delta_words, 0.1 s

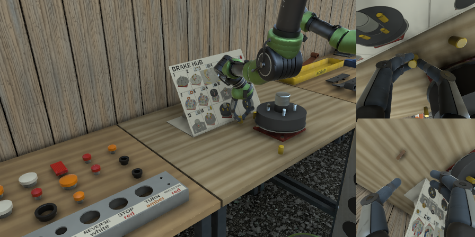R 472 416 1425, 0 100 0, -2 0 -100, 59, tips 0 -39 145, 12 38 146, -12 37 146. L 243 581 1225, 0 100 0, 99 0 12, 5, tips 0 9 144, 12 -12 147, -12 -13 146. Base. Camera 618, -2 43 90, 100 5 0

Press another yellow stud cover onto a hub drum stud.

R right 0 open 1t500500500i500500500m500500500 L right 6 up 44 near 6 tipaway 4 cw 10 close 5t500472482i500527485m500528485 B500500500
